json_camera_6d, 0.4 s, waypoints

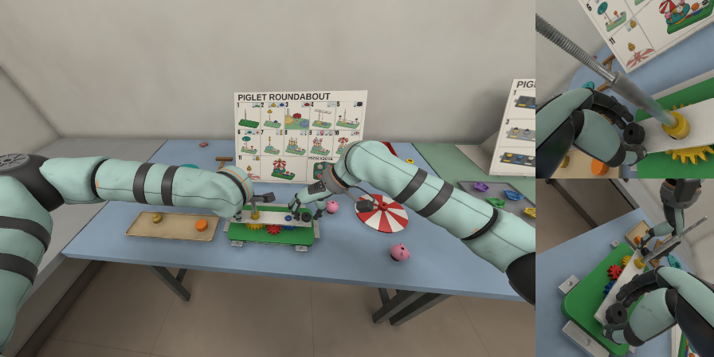R 102 98 500, 5 74 67, -99 -5 13, 33, tips 13 16 105, 20 62 105, 6 62 105. L -87 91 522, 5 74 67, 38 60 -70, 33, tips 13 -17 105, 20 -62 105, 5 -62 105. Base. Head 11 26. Camera 469, -5 -74 -67
{"right": {"position": [0.102, 0.098, 0.500], "rotation": [-0.131, 0.666, -0.734, -0.990, -0.053, 0.129], "gripper": 0.033, "thumb": [0.013, 0.016, 0.105], "index": [0.020, 0.062, 0.105], "middle": [0.006, 0.062, 0.105]}, "left": {"position": [-0.087, 0.091, 0.522], "rotation": [0.923, -0.289, 0.253, 0.381, 0.604, -0.700], "gripper": 0.033, "thumb": [0.013, -0.017, 0.105], "index": [0.020, -0.062, 0.105], "middle": [0.005, -0.062, 0.105]}, "base": [0.000, 0.000, 0.000], "head": [0.189, 0.457]}

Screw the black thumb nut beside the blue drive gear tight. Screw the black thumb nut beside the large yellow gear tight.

{"right": {"position": [0.101, 0.097, 0.501], "rotation": [-0.132, 0.666, -0.734, -0.990, -0.052, 0.130], "gripper": 0.021, "thumb": [0.013, 0.022, 0.105], "index": [0.020, 0.056, 0.105], "middle": [0.005, 0.056, 0.105]}, "left": {"position": [-0.086, 0.090, 0.523], "rotation": [0.924, -0.289, 0.252, 0.380, 0.599, -0.705], "gripper": 0.022, "thumb": [0.013, -0.023, 0.105], "index": [0.020, -0.055, 0.105], "middle": [0.005, -0.058, 0.105]}, "base": [0.000, 0.000, 0.000], "head": [0.189, 0.457]}
